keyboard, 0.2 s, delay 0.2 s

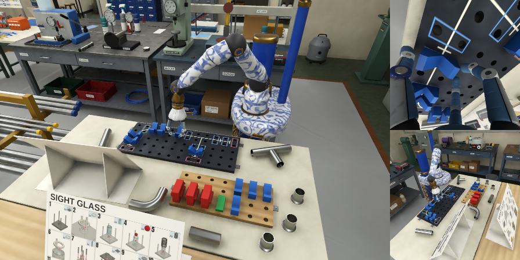R -102 773 996, -6 98 -17, -25 -18 -95, 72, tips 0 -90 144, 18 11 147, -17 13 147. Base. Camera 818, -1 60 80, 100 1 0

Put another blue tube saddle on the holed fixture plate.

> x6 thumb 0 7 3 index 1 0 0 middle -1 -1 0
